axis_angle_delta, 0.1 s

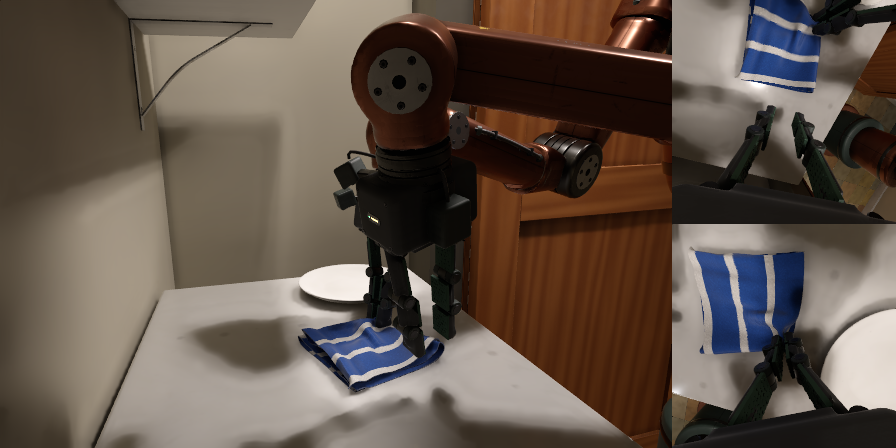R 603 -159 24, 14 9 -99, 52 -85 0, 6. L 609 19 84, -21 -24 -95, -94 -23 26, 30. Camera 800 416 290, -22 -95 -21, -97 23 -2

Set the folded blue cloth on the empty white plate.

right position: 0.0 -1.7 2.8; rotation: -0.83 0.25 0.50 6.7; gripper: 0.4
left position: 0.0 0.0 0.0
